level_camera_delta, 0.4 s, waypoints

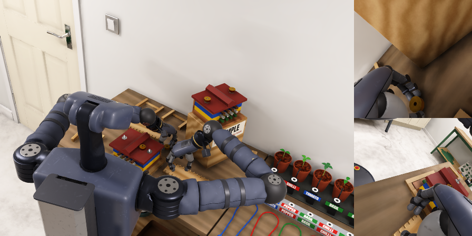R 85 1060 1066, 0 100 0, -100 0 8, 36, tips 15 21 124, 24 72 125, 6 72 125, -10 40 66, -22 39 60. L 37 1138 1279, 0 100 0, -82 0 -58, 23, tips 14 -24 125, 24 -62 126, 7 -63 125, -10 -41 66, -22 -39 60. Base. Camera 1153, 4 61 79, 100 -7 0

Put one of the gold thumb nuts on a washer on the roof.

R499500500500500500501t500500500i500500500m500500501r500500500l500501500 L500495501499500500483t501488498i499503498m499507498r500500496l501499497 B500500499
